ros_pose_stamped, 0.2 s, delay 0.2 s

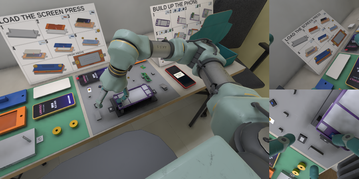R 423 -87 864, 16 29 -94, -99 -1 -17, 72, tips 0 -45 146, 37 22 145, -39 23 146. L 502 277 1047, 75 -66 -6, -66 -75 -1, 142, tips 0 82 147, 71 -41 147, -71 -41 147. Base. Head -27 49. Camera 92 -34 1283, 58 -30 -76, -45 -89 0
right_pose: {position: {x: 0.4233, y: -0.0865, z: 0.8644}, orientation: {x: -0.709, y: 0.684, z: 0.045, w: 0.164}}
right_gripper: {position: 0.0725}
right_thumb: {thumb_x: 0.0000, thumb_y: -0.0446, thumb_z: 0.1464}
right_index: {index_x: 0.0369, index_y: 0.0215, index_z: 0.1452}
right_middle: {middle_x: -0.0392, middle_y: 0.0228, middle_z: 0.1464}
left_pose: {position: {x: 0.5020, y: 0.2769, z: 1.0469}, orientation: {x: 0.680, y: -0.261, z: 0.642, w: 0.240}}
left_gripper: {position: 0.1421}
left_thumb: {thumb_x: 0.0000, thumb_y: 0.0820, thumb_z: 0.1466}
left_index: {index_x: 0.0711, index_y: -0.0410, index_z: 0.1465}
left_middle: {middle_x: -0.0711, middle_y: -0.0410, middle_z: 0.1465}
base: {forward: 0.0000, left: 0.0000, turn_left: 0.000}
head: {pan: -0.471, tilt: 0.855}

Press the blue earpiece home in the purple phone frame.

right_pose: {position: {x: 0.4230, y: -0.0857, z: 0.8558}, orientation: {x: -0.708, y: 0.685, z: 0.050, w: 0.165}}
right_gripper: {position: 0.0751}
right_thumb: {thumb_x: 0.0000, thumb_y: -0.0442, thumb_z: 0.1461}
right_index: {index_x: 0.0413, index_y: 0.0240, index_z: 0.1477}
right_middle: {middle_x: -0.0391, middle_y: 0.0228, middle_z: 0.1465}
left_pose: {position: {x: 0.5026, y: 0.2770, z: 1.0466}, orientation: {x: 0.680, y: -0.261, z: 0.642, w: 0.240}}
base: {forward: 0.0000, left: -0.0001, turn_left: 0.000}
